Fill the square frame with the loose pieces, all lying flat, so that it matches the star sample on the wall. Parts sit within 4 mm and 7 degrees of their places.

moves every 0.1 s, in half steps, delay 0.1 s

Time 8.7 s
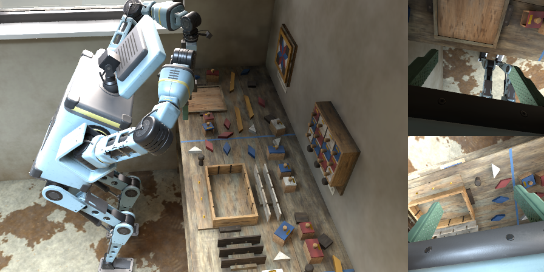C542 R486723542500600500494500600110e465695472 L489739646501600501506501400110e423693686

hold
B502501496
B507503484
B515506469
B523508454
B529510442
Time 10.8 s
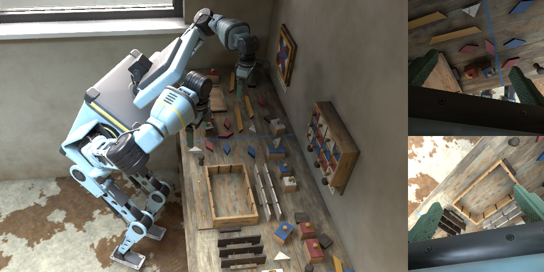C542 R499723504500600500539500592110e449695451 L548739596501600500461501408110e507693662

hold
Le492490496
Le485478492
Le479470488
Le476468485
Le475470483
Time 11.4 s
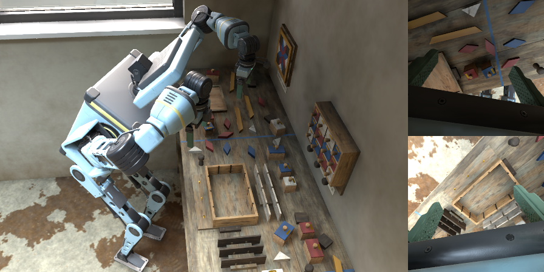C542 R499723504500600500539500592110e449695451 L548739596501600500461501408110e504689660

L503506516500494500460
L505514547500484500460
L509526579500472500460
L512534601500464500460
L514538613500460500463
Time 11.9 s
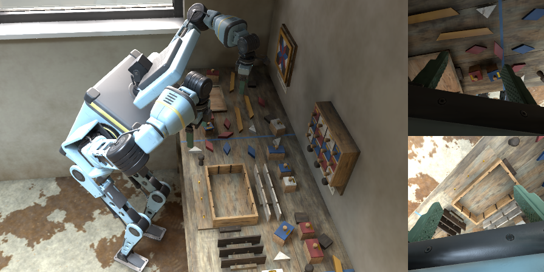C542 R499723504500600500539500592110e449695451 L549743608501600500475501403075e499688665

L514538615500460500500
L514538615500458500500
L514538615500458500500e470550556
L515538617501458502500e470548550
L515538619503458501500e472552545
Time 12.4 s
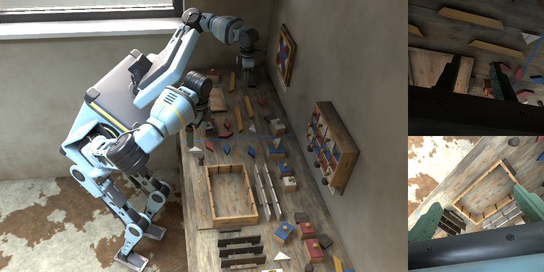C542 R499723504500600500539500592110e449695451 L553753640501600499514499401045e491703683

L515538617503458501500e474552538
L515538617502458499500e474544531
L515538619502458499500e476530523
L515538619502458499500e482516514
L516538621503458501500
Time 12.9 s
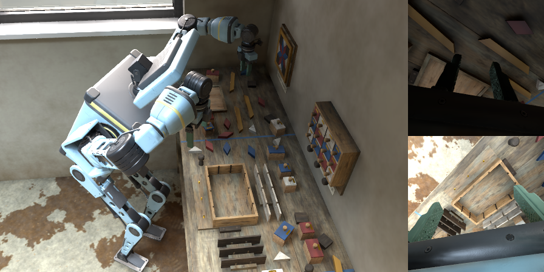C542 R499723504500600500539500592110e449695451 L558764671500600499550499413045e484715693

L516536621502458499500
L516538621502458499500
L515536619502458499500
L514536615502458499500
L513532605502462499500
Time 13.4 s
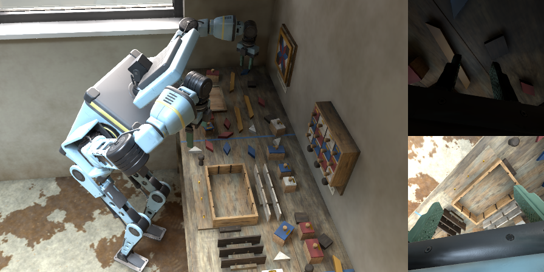C542 R499723504500600500539500592110e449695451 L562774702500600499579499439045e484720695

L512526591503468501500
L510520570502476499500
L505514547502484499500
hold
hold
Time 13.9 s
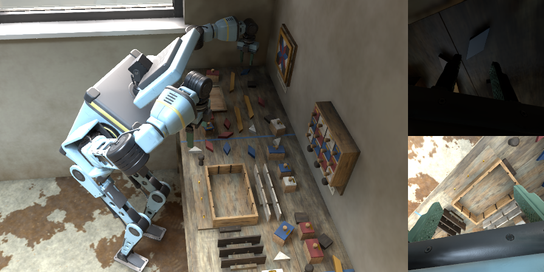C542 R499723504500600500539500592110e449695451 L564780721500600500591500458045e491729694

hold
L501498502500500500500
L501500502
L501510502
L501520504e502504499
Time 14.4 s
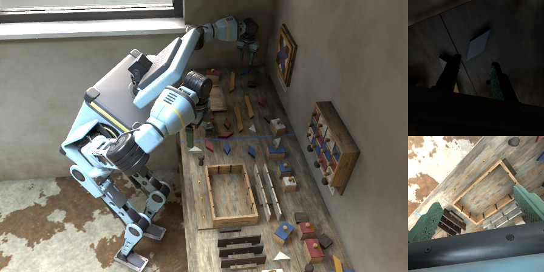C542 R499723504500600500539500592110e449695451 L564780721500600500591500458045e492730694

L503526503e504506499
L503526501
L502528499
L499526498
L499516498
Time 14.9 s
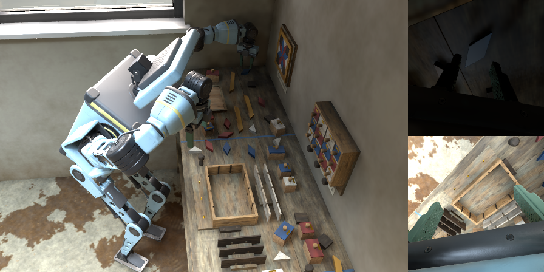C542 R499723504500600500539500592110e449695451 L564787721500600500591500458045e492732694

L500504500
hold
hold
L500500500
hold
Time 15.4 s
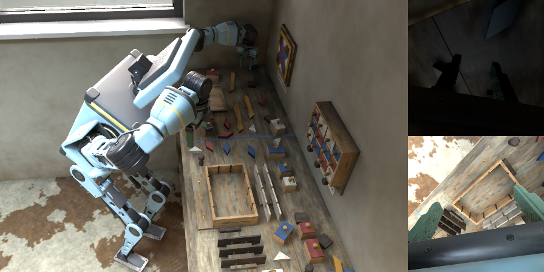C542 R499723504500600500539500592110e449695451 L564788721500600500591500458045e492732694

L500484500
L501450502502500499500
L508428510507498496500
L518428524517498493500
L533448536522500491500
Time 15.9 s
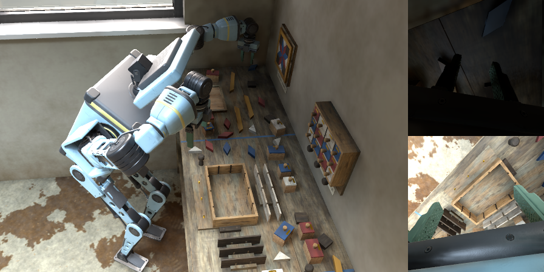C542 R499723504500600500539500592110e449695451 L565777723502600504591499459045e492729693

L543480543524500490500
L548510543524500490500
L537542536524500490500
L523564524520502491500
L509570516511502494500
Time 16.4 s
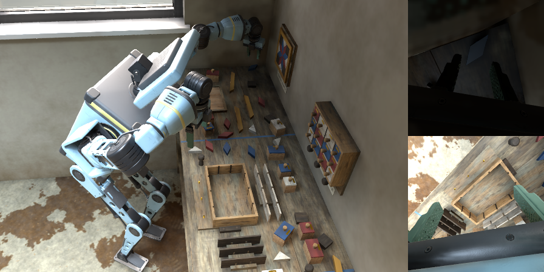C542 R499723504500600500539500592110e449695451 L576778732510596525591501459045e499725689

L501556510503500497500
L499532504
hold
L500500500
hold
L500504500
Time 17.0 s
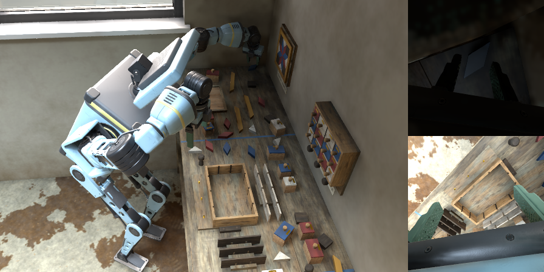C542 R499723504500600500539500592110e449695451 L576788734513595528591500459045e498731691

L501510502
L504518505
L504522507
L504522505502502499500
L503520503
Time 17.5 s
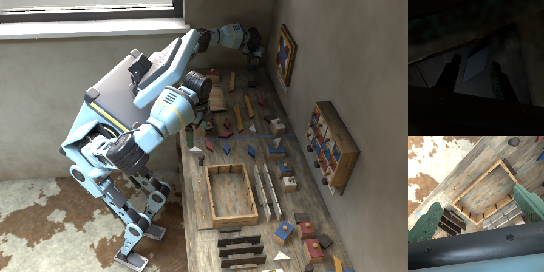C542 R499723504500600500539500592110e449695451 L577791735512595528591500459045e499732690

L501518502
L500512500
hold
hold
L500500500500500500480
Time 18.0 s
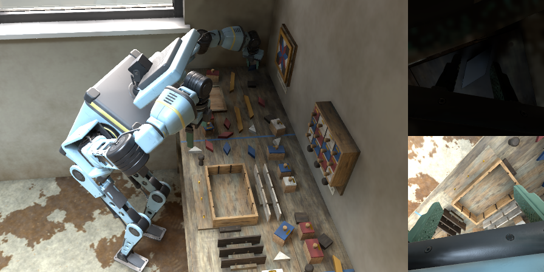C542 R499723504500600500539500592110e449695451 L577795735513595528591500458045e500733690

hold
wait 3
L500500500500500500491
hold
hold
L503466495
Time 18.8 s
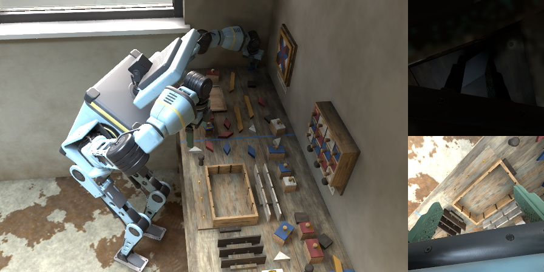C542 R499723504500600500539500592110e449695451 L577795735513595528591500458030e500733690

L503432489498500501500
L501410483494502502500e498462492
L493414479491504505500e501458489
L480438471486506509500
L463472464481508512500
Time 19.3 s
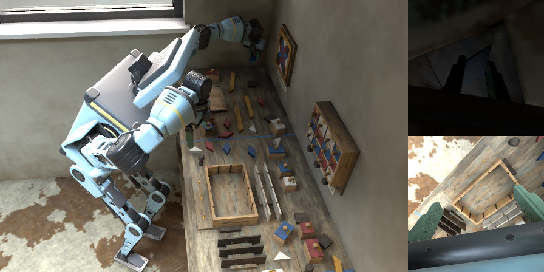C542 R499723504500600500539500592110e449695451 L577776731512596524590500456030e499726689

L458492455477508514500
L457496447476508512500
L461498443478510511500
L466502448480508511500
L479502467487504506500
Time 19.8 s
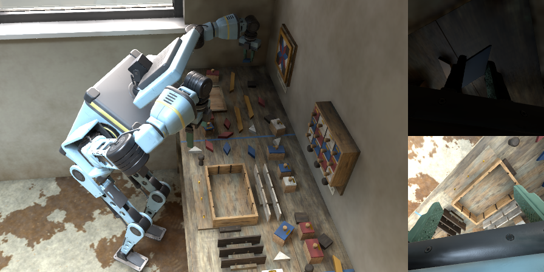C542 R499723504500600500539500592110e449695451 L566774719502600504586500449030e492728693

hold
hold
hold
B499498501
B498494504
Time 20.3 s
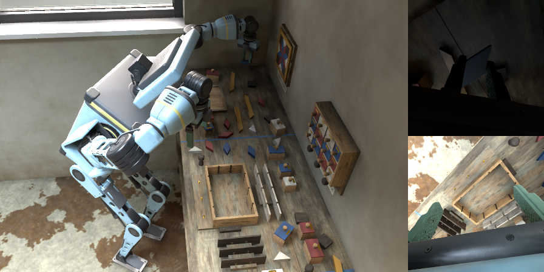C542 R499723504500600500539500592110e449695451 L564774716500600500585500448030e490728694

B497487507
L497498499 B496480511
B494474514
B493469516
B493467517
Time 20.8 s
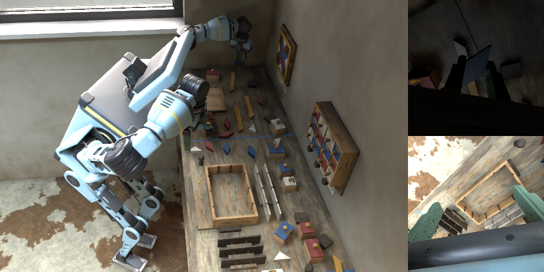C542 R496723500500600500535500594110e448695446 L552775714500600500587500451030e481728690

B493466518
B493466518
B493468517
B494473516
B495477513
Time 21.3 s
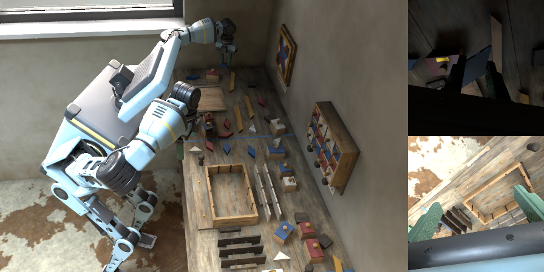C542 R489723490500600500529500596110e446695433 L532774707501600500590500457030e463728679

B496483510
B497489506
hold
hold
hold
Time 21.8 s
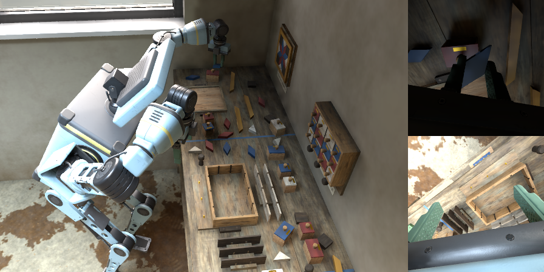C542 R487723486500600500527500596110e445695427 L524774705501600500591500460030e454728674

hold
hold
hold
hold
L499500498
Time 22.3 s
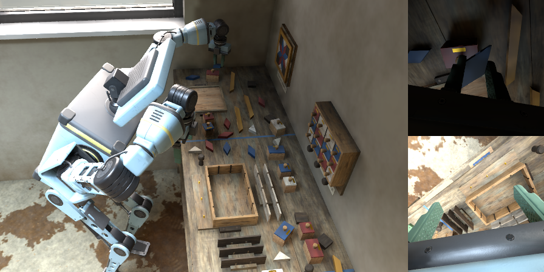C542 R488723487500600500527500596110e445695428 L525774705500600500591500459030e455728674

L493496483502502499500
L486492469505504496500
L479492461505504496500
L471492449505506496500
L463490432506510494500
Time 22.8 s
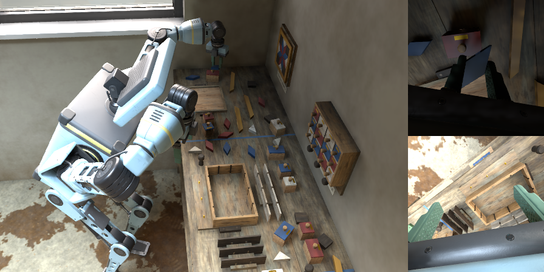C542 R488723487500600500527500596110e445695428 L521773698503600504590499457030e447723675

L455488420508510493500
L451486415510510492500
L453486414511510494500
L454486416511510494500
L456486415511510494500
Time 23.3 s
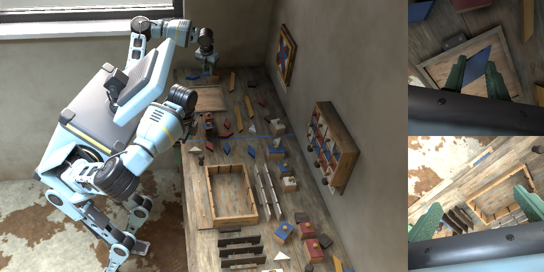C542 R488723487500600500527500596110e445695428 L509770676510599513586498449030e429709672

L454488416511510494500
L456500417511512494500
L460516421511512494500
L468542439509508495500
L483568468507506496500
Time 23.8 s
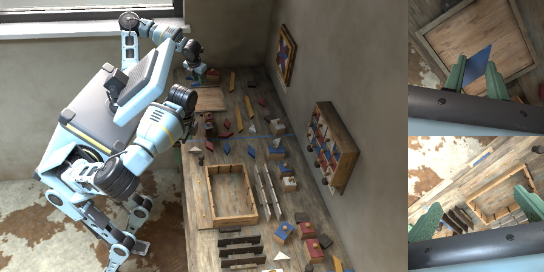C542 R488723487500600500527500596110e445695428 L497772655517596522580499441030e418702667

L494576487504506499500e521516512
L499566496e523520513
L499542498e516512510
hold
L500502500
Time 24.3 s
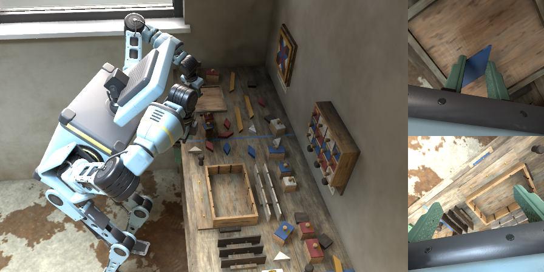C542 R488723487500600500527500596110e445695428 L496787652519595524579500438030e422704669

hold
hold
hold
L501516502501498497500
L503530501
L503530501
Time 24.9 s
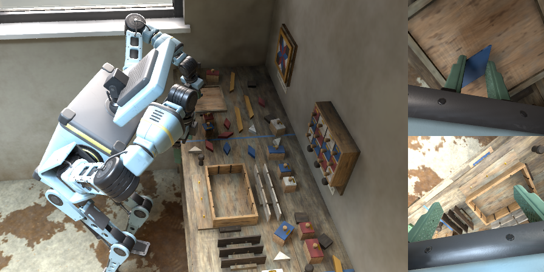C542 R488723487500600500527500596110e445695428 L496790652519595525579500439030e422705669

L500520500
L498512501502498499500
L500506500
L500502500500500500500
hold
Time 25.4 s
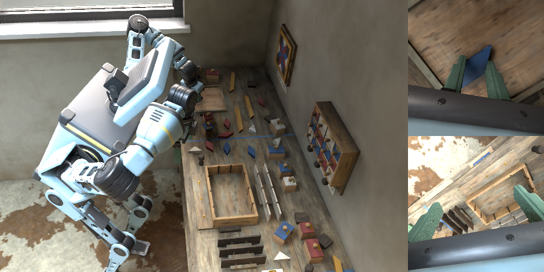C542 R488723487500600500527500596110e445695428 L496793652519595526580500439030e425706670

hold
L500502500500500500510
L500502500500500500506
hold
hold
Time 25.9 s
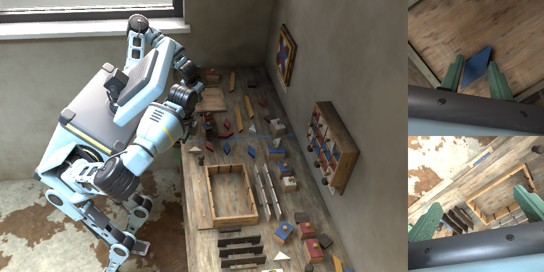C542 R488723487500600500527500596110e445695428 L496794652519595525580500439036e425706670

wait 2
L500464500
L501428497500502500508
L504402486502516506500e468480487
L507400468502532512500
L514426434499546517500
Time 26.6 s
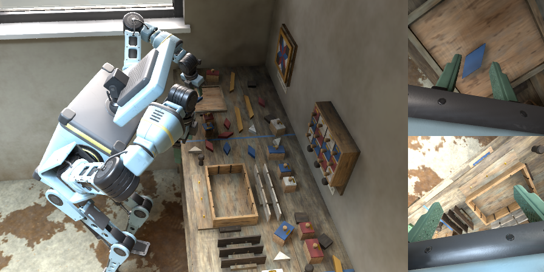C542 R488723487500600500527500596110e445695428 L496781651519595525577501436044e420703668

L521458403500554519500
L524484393499552517500
L522496394499550515500
L519502403498546513500
L517502415497540511500e590508486
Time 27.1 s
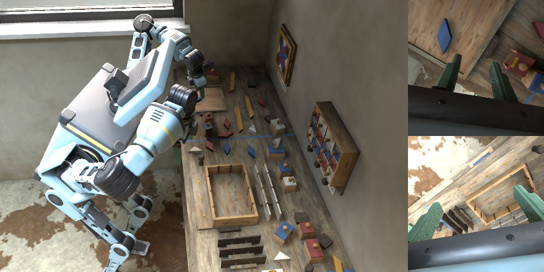C542 R488723487500600500527500596110e445695428 L501769627514597518540511409044e438706670

L518502420497538511500e572468464
L520500414497542511500e569444446
L522500400497548509500e573442434
L525500389495552510500
L528500384493554511500
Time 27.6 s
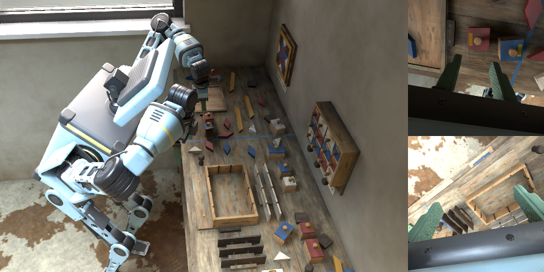C542 R488723487500600500527500596110e445695428 L506769603509599512499512401044e459698659

L529506381493556511500
L528516379492560509500e584490416
L523538396492558509500e588530440
L516566427492550507500e576550463
L509580463493536504500e555548480
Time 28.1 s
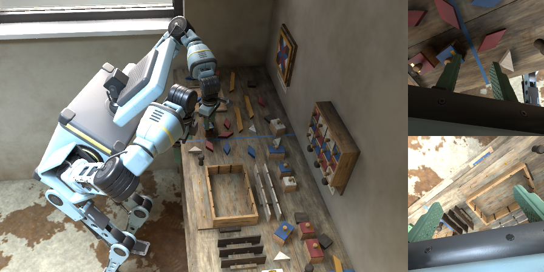C542 R488723486500600500527500596110e445695428 L512773572503600504448505414044e482694638

L504572486e540546493
L501552496e525536505
L500524500
hold
hold
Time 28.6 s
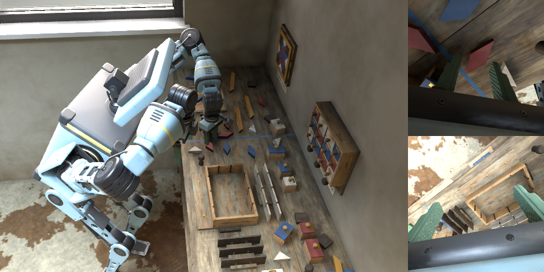C542 R488723487500600500527500596110e445695428 L513789567501600501435501424044e491704635

hold
L501522496498502501500
L499540490498504501500
L498538492
L499524496
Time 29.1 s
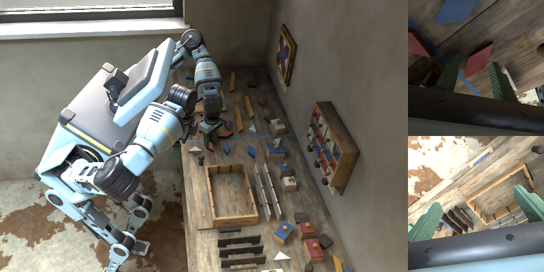C542 R488723487500600500527500596110e445695428 L513793566501600500434500425044e493705634

L500514500
hold
hold
L500500500500500500481
hold
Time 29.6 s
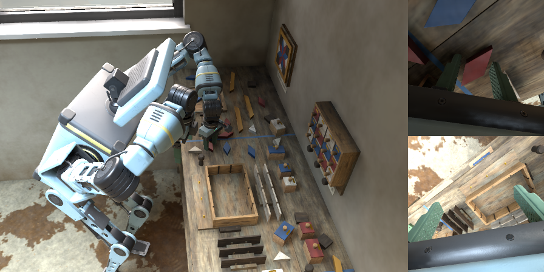C542 R488723487500600500527500596110e445695428 L513797566501600500434500425044e494706633

hold
hold
L500500500500500500491
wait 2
L500464500
L500428500
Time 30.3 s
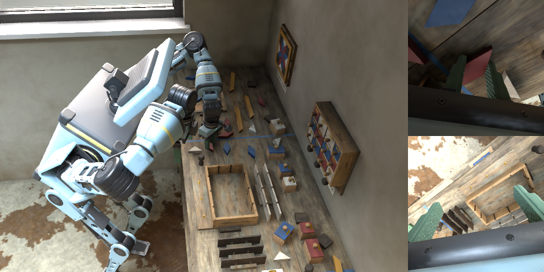C542 R488723487500600500527500596110e445695428 L513796566500600500434500425030e494706633

L500404500500502500500
L500400506501506502500
L497408530501514502500
L492428559500522500500e456510565
L487456584500524500500
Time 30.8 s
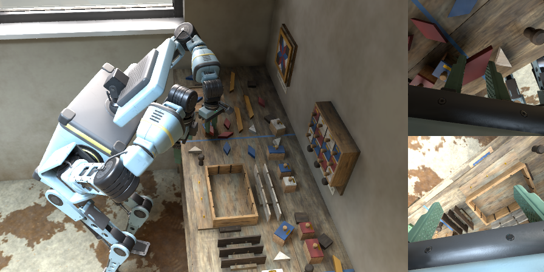C542 R488723486500600500527500596110e445695428 L513772570500600500429500430030e485700639

L486480599500524500500
L483496604503526501500
L484500606502526499500
L485502604502524499500
L484504606503524501500
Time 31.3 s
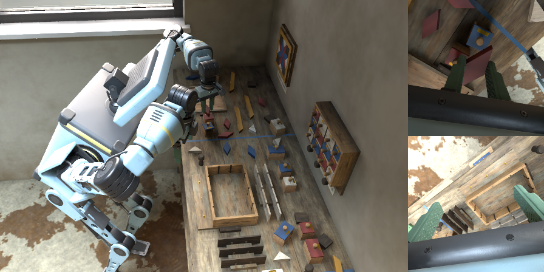C542 R488723487500600500527500596110e445695428 L509767597501600499415500448030e471714662

L485504608503526501500
L486504601502524499500
L490502573502518499500
L494502546503510501500
L497502530503506501500
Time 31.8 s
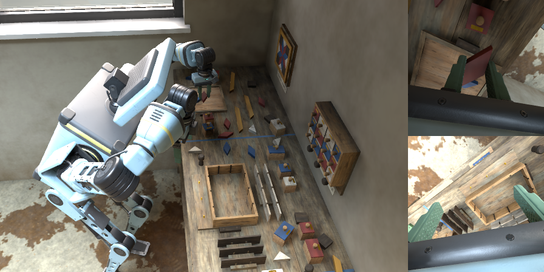C542 R488723487500600500527500596110e445695428 L505767621501600499406500466030e457741674

L498502526500506500500
Re501500502 L497500528500506500500e485516505
L497500530500506500500e479504507
L495502531502506499500e477500507
L493508542502510499500e468506510
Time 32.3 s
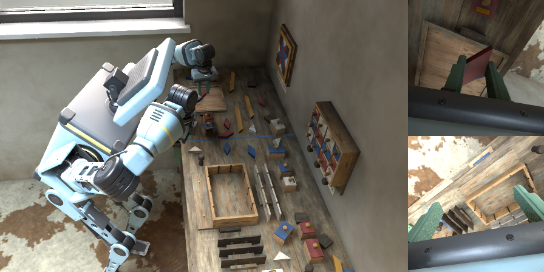C542 R488723487500600500527500596110e445695428 L505767629500600500404500471030e454747675

L489522569500518500500e445520513
L489542577500522500500e433528513
L492570553502518499500
L495582523502514499500
L498574507
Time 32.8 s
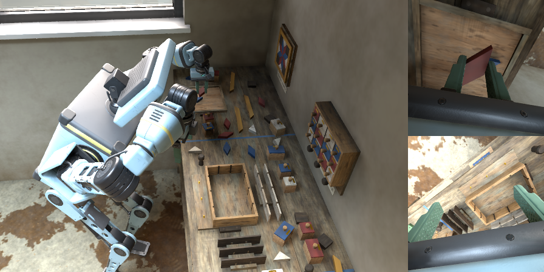C542 R488723487500600500527500596110e445696428 L502779643500600500401500486030e440752678

L500552500
L500524500
L500506500
hold
hold
L501504497
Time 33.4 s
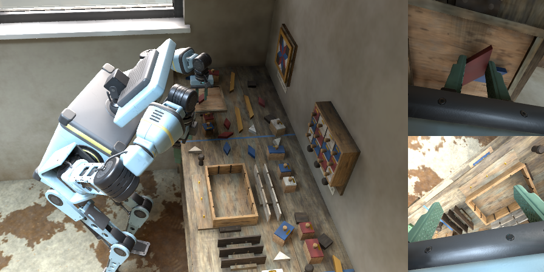C542 R488723487500600500527500596110e445696428 L502788644500600500401500488030e436755678

L501512497
L500520500
L498522501
L498520501
L501514502
